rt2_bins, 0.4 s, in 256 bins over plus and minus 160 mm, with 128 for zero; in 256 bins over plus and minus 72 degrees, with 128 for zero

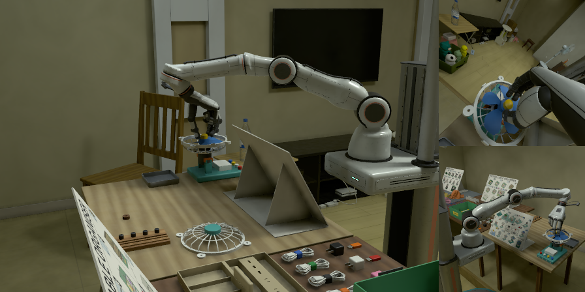R 591 -384 193, -4 -2 -100, -97 -25 4, 37, tips 21 37 177, 34 95 178, 9 95 178, -14 60 82, -32 59 75. Base. Camera 1097 1403 631, -29 -92 -26, -95 31 -1

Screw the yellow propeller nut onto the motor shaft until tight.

0 128 128 128 128 128 128 166 128 129 128 128 128 128 128 128 128 128 127 134 129 125 133 128 128 128
